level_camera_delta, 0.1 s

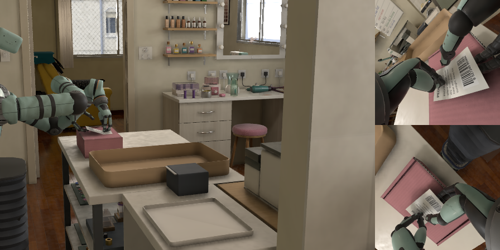R -424 444 2199, 86 46 21, -43 88 -21, 39, tips 12 15 104, 18 67 104, 3 66 105. L -359 477 2221, 0 100 0, -64 0 77, 0, tips 11 -40 102, 18 -36 103, 4 -40 103. Base. Camera 567, 0 20 98, 100 -1 0

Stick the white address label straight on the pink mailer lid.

R491499497500500500499t500500500i500497501m500500500 L501505500500500501500t506475485i497516490m501508495 B500500500
